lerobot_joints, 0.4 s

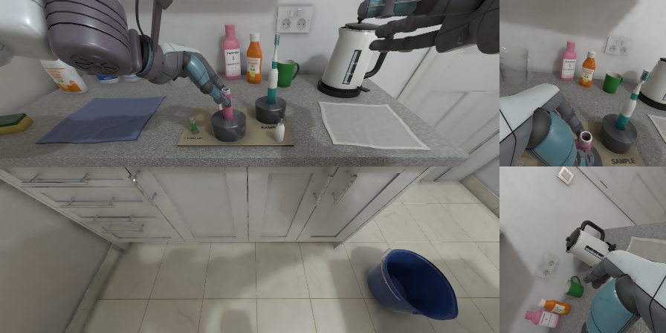R joints 85 56 -11 143 -129 87 -37, 649 -216 264, 65 74 -17, 67 -66 -33, 119, tips 21 -14 152, 30 130 154, 6 130 155. L joints -3 127 46 131 61 -34 121, 681 76 118, 13 -65 -75, -98 -18 -1, 8, tips 21 -37 153, 23 -77 155, 9 -55 79. Torso joints 270. Base. Camera 260 2 308, 68 2 -73, 2 -100 0
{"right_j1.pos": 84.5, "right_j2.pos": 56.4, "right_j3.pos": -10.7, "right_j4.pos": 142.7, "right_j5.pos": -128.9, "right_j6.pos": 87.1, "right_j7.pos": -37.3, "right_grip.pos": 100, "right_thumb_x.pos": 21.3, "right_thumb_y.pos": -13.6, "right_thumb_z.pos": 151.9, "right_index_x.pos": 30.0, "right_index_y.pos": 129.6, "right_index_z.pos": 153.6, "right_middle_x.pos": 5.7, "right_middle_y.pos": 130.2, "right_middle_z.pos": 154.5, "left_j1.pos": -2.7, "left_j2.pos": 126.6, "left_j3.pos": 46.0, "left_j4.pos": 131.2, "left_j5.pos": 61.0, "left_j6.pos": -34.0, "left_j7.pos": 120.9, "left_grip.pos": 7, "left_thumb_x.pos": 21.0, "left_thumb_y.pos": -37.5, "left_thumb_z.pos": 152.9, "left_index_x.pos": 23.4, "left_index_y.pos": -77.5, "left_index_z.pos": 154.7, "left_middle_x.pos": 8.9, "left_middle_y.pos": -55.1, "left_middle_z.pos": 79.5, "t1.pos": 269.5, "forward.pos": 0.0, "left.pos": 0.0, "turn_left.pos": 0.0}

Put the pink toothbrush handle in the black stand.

{"right_j1.pos": 84.5, "right_j2.pos": 56.4, "right_j3.pos": -10.7, "right_j4.pos": 142.7, "right_j5.pos": -128.9, "right_j6.pos": 87.1, "right_j7.pos": -37.3, "right_grip.pos": 100, "right_thumb_x.pos": 21.2, "right_thumb_y.pos": -13.5, "right_thumb_z.pos": 151.9, "right_index_x.pos": 30.0, "right_index_y.pos": 129.5, "right_index_z.pos": 153.6, "right_middle_x.pos": 5.7, "right_middle_y.pos": 130.2, "right_middle_z.pos": 154.5, "left_j1.pos": -3.1, "left_j2.pos": 126.6, "left_j3.pos": 45.9, "left_j4.pos": 131.2, "left_j5.pos": 60.6, "left_j6.pos": -34.0, "left_j7.pos": 121.2, "left_grip.pos": 0, "left_thumb_x.pos": 23.6, "left_thumb_y.pos": -52.6, "left_thumb_z.pos": 148.8, "left_index_x.pos": 25.5, "left_index_y.pos": -63.5, "left_index_z.pos": 150.5, "left_middle_x.pos": 8.9, "left_middle_y.pos": -55.1, "left_middle_z.pos": 79.4, "t1.pos": 269.5, "forward.pos": 0.0, "left.pos": 0.0, "turn_left.pos": 0.0}
